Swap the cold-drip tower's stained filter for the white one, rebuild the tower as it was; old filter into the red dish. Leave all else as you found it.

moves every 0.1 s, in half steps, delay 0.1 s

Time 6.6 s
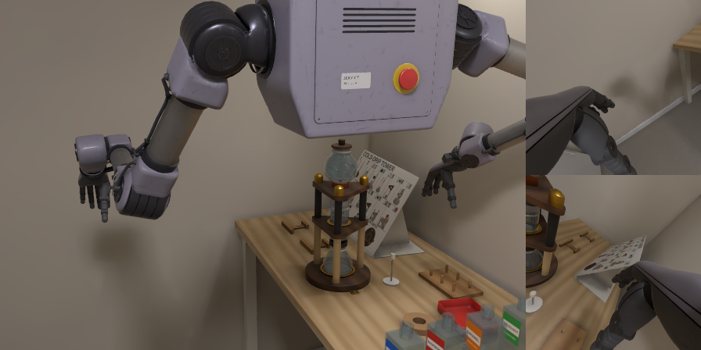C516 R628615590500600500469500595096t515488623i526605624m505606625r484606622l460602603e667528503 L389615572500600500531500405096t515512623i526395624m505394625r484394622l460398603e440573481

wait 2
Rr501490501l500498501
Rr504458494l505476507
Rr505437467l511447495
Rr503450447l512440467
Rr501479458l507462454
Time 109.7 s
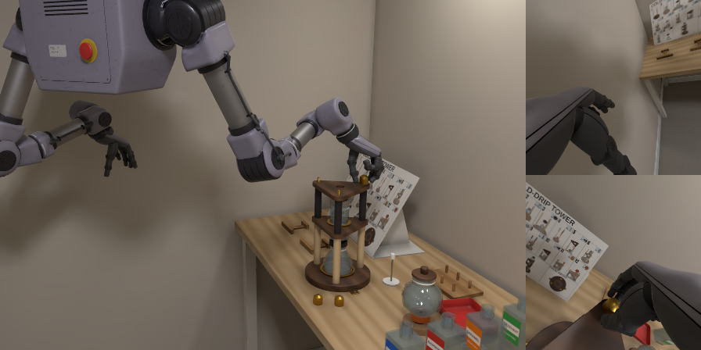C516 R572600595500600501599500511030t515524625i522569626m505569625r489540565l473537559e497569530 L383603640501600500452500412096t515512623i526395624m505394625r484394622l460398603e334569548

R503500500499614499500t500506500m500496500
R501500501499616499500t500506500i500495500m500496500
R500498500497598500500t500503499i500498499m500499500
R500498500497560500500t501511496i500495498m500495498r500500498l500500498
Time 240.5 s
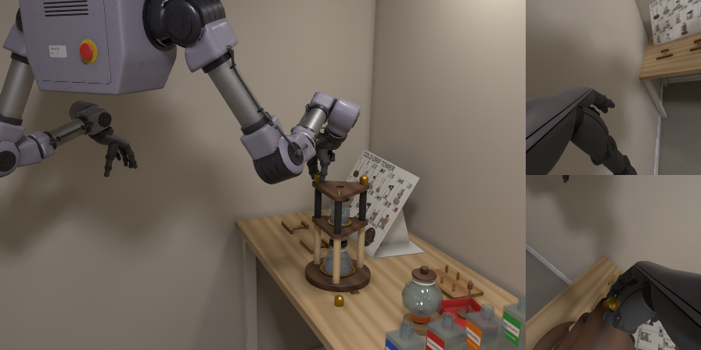C516 R540601601500600499469501595018t514531624i522564625m505564625r489540560l473538555e506567514 L383603640501600500452500412096t515512623i526395624m505394625r484394622l460398603e333569549

R497498503501616499500m500494498r500501497l500501498
R500498503501614499500
R500498503501614499500
R500498503499614499500i499492498r500501499l500501499
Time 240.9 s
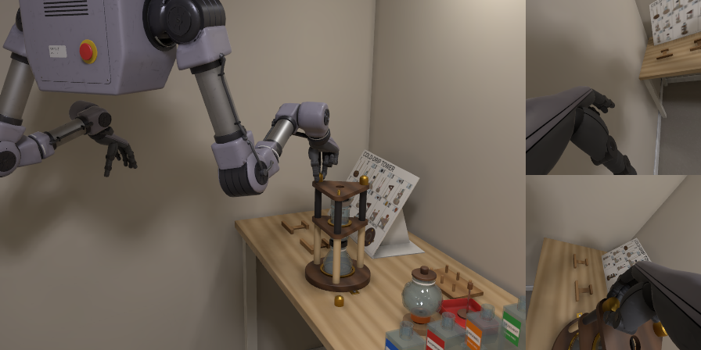C516 R540601602500600500547500588018t514530624i522563625m505563625r488541557l473539553e485575517 L383603640501600500452500412096t515512623i526395624m505394625r484394622l460398603e334569548

R500498503499616499500
R500498503499616499500
R502498504500616497500
R502498504500616497500
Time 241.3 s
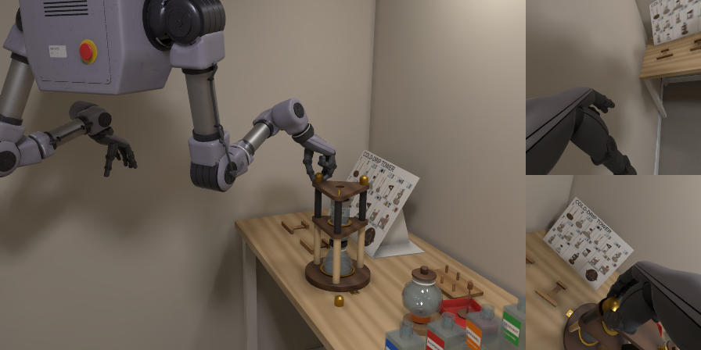C516 R540601602499600500596501528018t514530624i522564625m505563625r488542556l472540552e469575533 L383603640501600500452500412096t515512623i526395624m505394625r484394622l460398603e334569548

R503498503499614499500
R503498503499616499500
R503496503499606499500t503511497i500494498m500495498r500501500l500501499
R501496501499568499500t501504499i500498499m500498499r500501500l500500499
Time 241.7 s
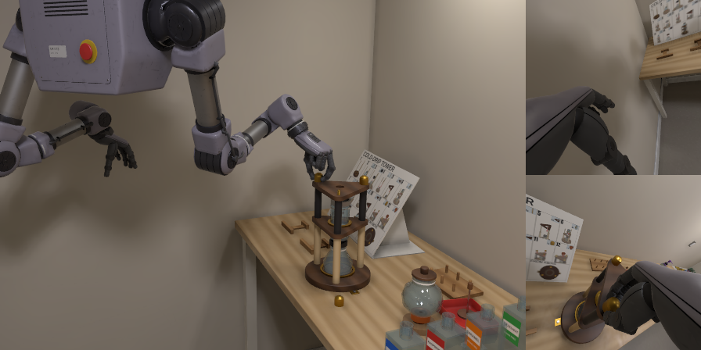C516 R540601602500600501586500450018t514530624i522563625m505563625r488542556l472540552e472569550 L383603640501600500452501412096t515512623i526395624m505394625r484394622l460398603e334569548

R501498501500520500500t500499500i500501500m500501500r500499500l500499500
R500500500500460500500r500499500l500499501
R499500501499414501500t500499500i500501500
R496502499499392501500i500501500m500500499
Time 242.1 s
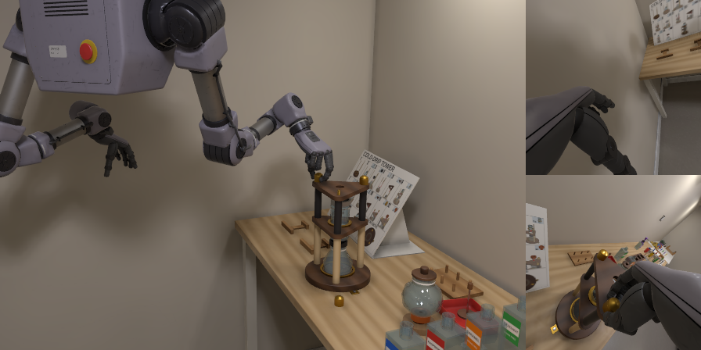C516 R541600603500600501576500435021t514529624i522565625m505566625r488542556l472539551e474567554 L383603640501600500452501412096t515512623i526395624m505394625r484394622l460398603e334569548

R499500499500386500500t500497500i500503500m500502500
R499500499501386499500i500503500m500503500
R499500499501386499500m500503500
R500500497500388500500i500502500r500499503l500499502
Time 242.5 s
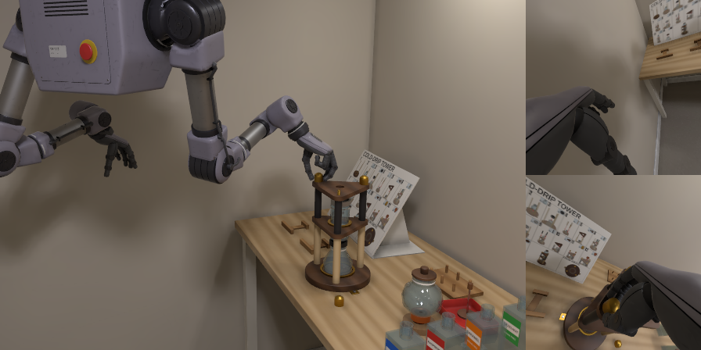C516 R540601602500600500600500507026t514526624i522567625m505567625r488542556l472539552e468574538 L383603640501600500452500412096t515512623i526395624m505394625r484394622l460398603e333569549

R500500497500386500500t501499500r500499505l500499505
R499498499501388501500r500499505
R499500499501386501500r500499506l500499505
R501500499501388501500r500499505
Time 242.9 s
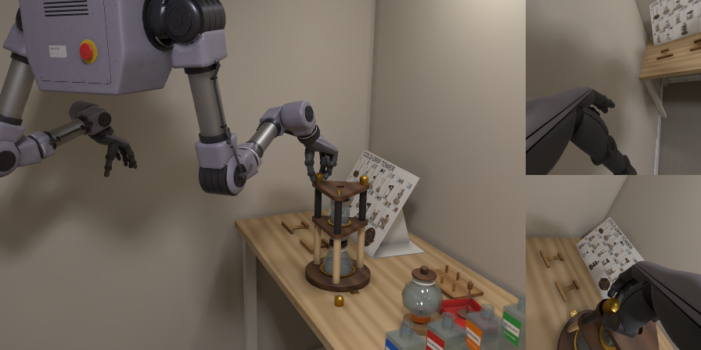C516 R540601602501600499564500576029t514525624i522569625m505569625r489541561l473538556e478576521 L383603640501600500452500412096t515512623i526395624m505394625r484394622l460398603e333569549

R501500499500388503500
R503500497500388503500m500500501l500500501
R503498497500386503500i500498500m500499501
R503498497499388504500t500503500i500495500m500496500
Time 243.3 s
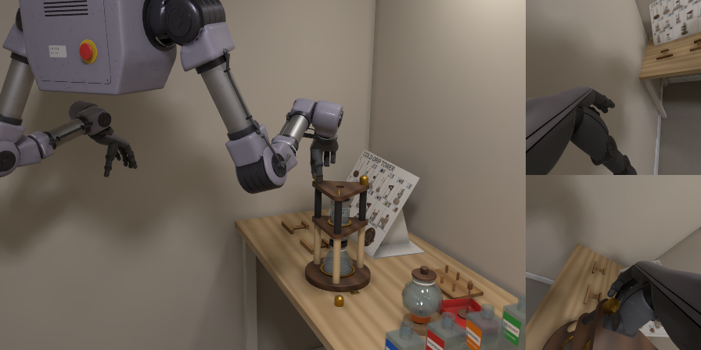C516 R540601602502600500489501599029t515525624i522569625m505569625r489540566l473537559e501570513 L383603640501600500452500412096t515512623i526395624m505394625r484394622l460398603e333569548

R501498499499388504500m500494500
R504498498499386504500t500503501i500495500m500495500
R503500500499394501500t500503501i500496500m500496500
R501498499499430501500t500504501i500499500m500499500
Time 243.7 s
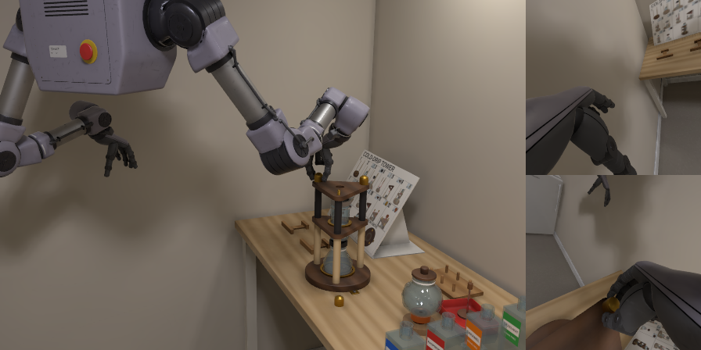C516 R540601601501600501422500562022t515528624i522565626m505565626r489540566l473537559e512563526 L383603640501600500452501412096t515512623i526395624m505394625r484394622l460398603e334569548

R500498497499470501500t500503499i500496499m500497499
R500500497t501509497i499493498m500495498r500501498l500500498
Rt502514495i499491497m500491496r500500497
Rt502516495i499491497m500491496r500500497l500500497
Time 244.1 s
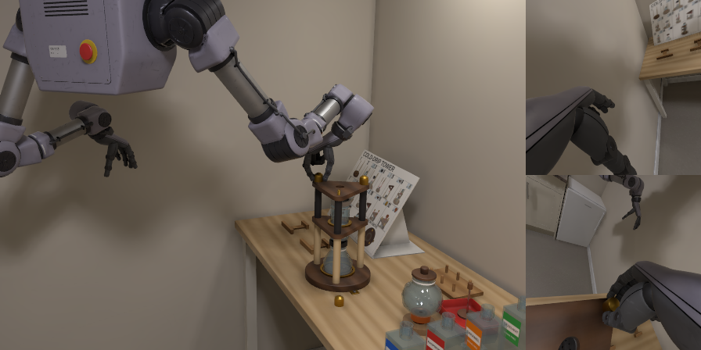C516 R540600601500600501406500535019t514529624i522564626m505564626r489540565l473537559e513560536 L383603640501600500452500412096t515512623i526395624m505394625r484394622l460398603e334569548

Rt502517495i499491497m500491496r500500497
R501498499500506500500t502519494i499490497m500490496r500500497l500500498
R501500499499544499500t503521493i499489497m500489496r500500497l500500498
R500500500499586499500t503522492i499488496r500501497l500500498
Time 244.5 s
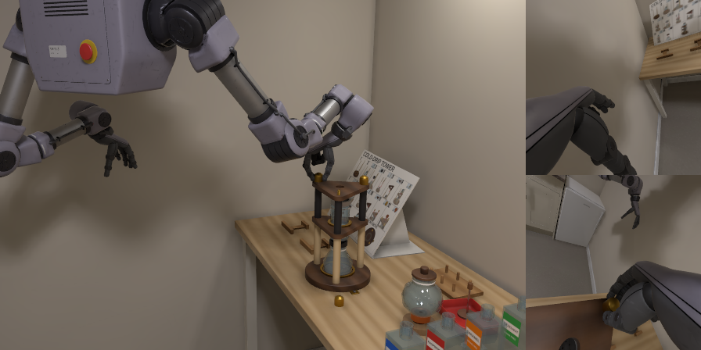C516 R540601601500600500408500538018t514530624i522563625m505563625r489540561l473537556e513560536 L383603640501600500452500412096t515512623i526395624m505394625r484394622l460398603e334569548

R499500499500610500500m500488495r500501497l500501498
R499500499503612500500t503521493l500501498
R497500500503614500500
R499498501503614500500r500501499l500501498
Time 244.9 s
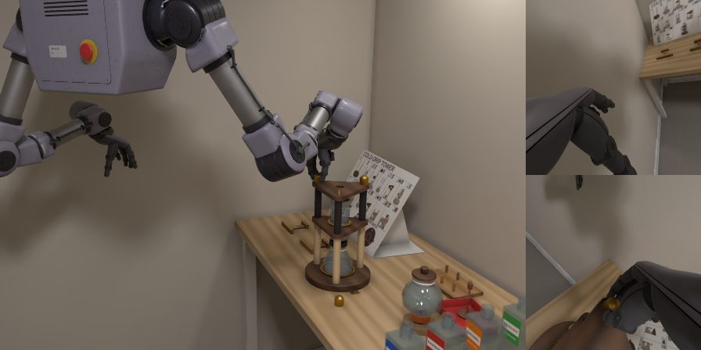C516 R540601601500600499459501591017t514531624i522563625m505563625r488541557l473538553e509565518 L383603640501600500452500412096t515512623i526395624m505394625r484394622l460398603e333569549

R499498501501616499500
R499500501501614499500
R499498501501616499500
R499498501501616499500r500501499l500501499
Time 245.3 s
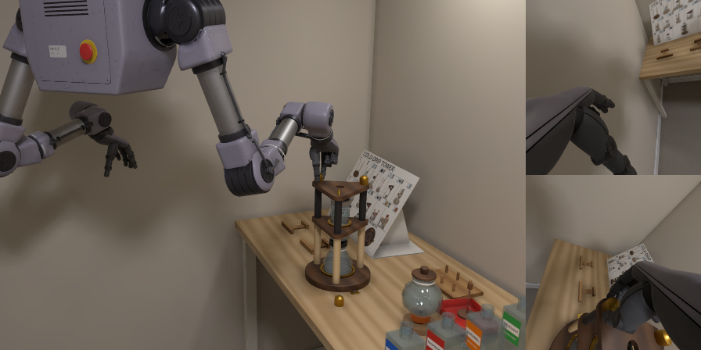C516 R540601602500600500537500593017t515530624i522563625m505562625r488542557l472539551e492573514 L383603640501600500452500412096t515512623i526395624m505394625r484394622l460398603e334569548

R500498503499616499500
R500498503499616499500
R500498503499614499500
R500498503500614497500
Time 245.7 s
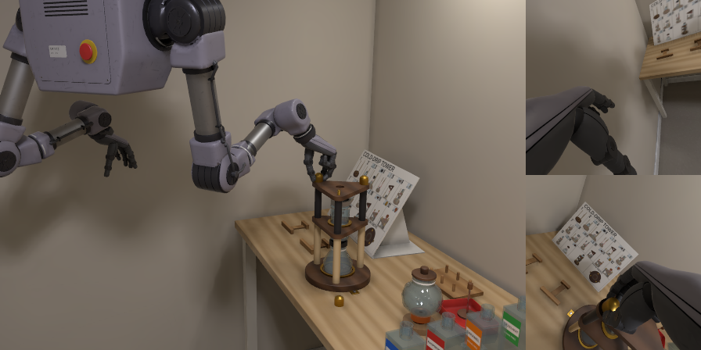C516 R540601602499600500593501537017t515530624i522563625m505562625r488543556l472540551e471576529 L383603640501600500452500412096t515512623i526395624m505394625r484394622l460398603e334569548

R500498503500614497500
R500498503499612499500
R503498503500616500500
R503498503500608500500t502517495i499491498m500491497
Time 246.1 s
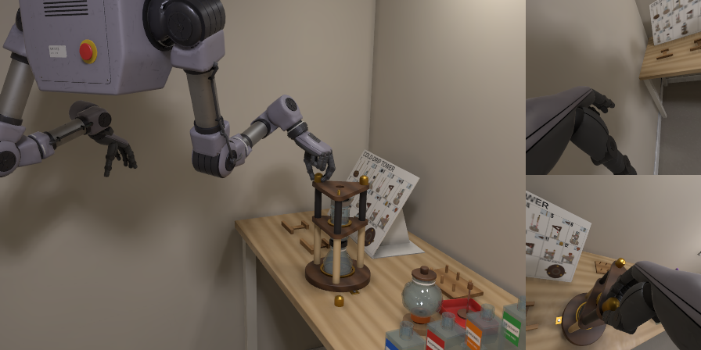C516 R540601602500600500591500459017t515530624i522563625m505562625r488543556l472540551e470571546 L383603640501600500452500412096t515512623i526395624m505394625r484394622l460398603e334569548

R501498501499568499500t501506499i500497499m500497499
R500498503499520499500t501500500i500501500m500501500
R499500501500460500500t501500500
R499500501501416501500t501500500i500501500
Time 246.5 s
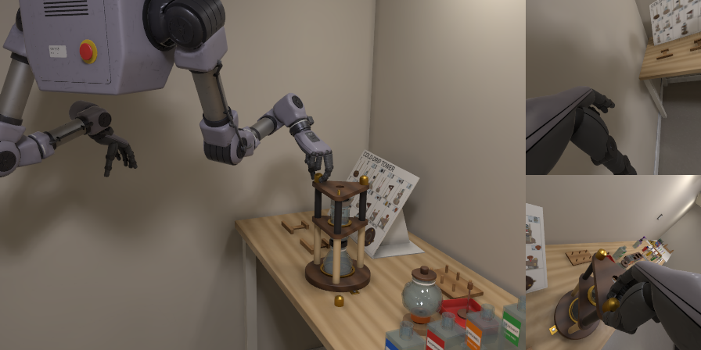C516 R541601602500600500571500429020t514529624i522564625m505564626r488543556l472540551e476566555 L383603640501600500452500412096t515512623i526395624m505394625r484394622l460398603e334569548

R497500500500392500500t500499500i500501500m500500499
R497500500500388500500t500497499i500503499m500502499
R499500499499386499500t500495499i500505499m500505499r500499503l500499502
R500500497500386500500t500496500i500504500m500505500r500499505l500499504
